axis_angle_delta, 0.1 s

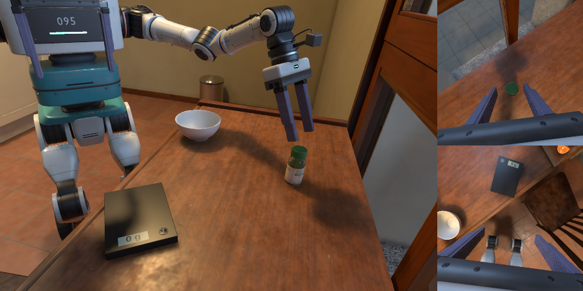R 470 -9 278, 0 0 -100, 0 -100 0, 128. L 716 436 147, 42 12 -90, 28 -96 0, 66. Camera 1121 -28 436, -75 43 -50, 48 88 4

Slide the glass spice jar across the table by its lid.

right position: 0.0 0.0 0.0
left position: 0.6 -0.1 -2.6; rotation: 0.59 -0.73 -0.35 0.1; gripper: 6.3
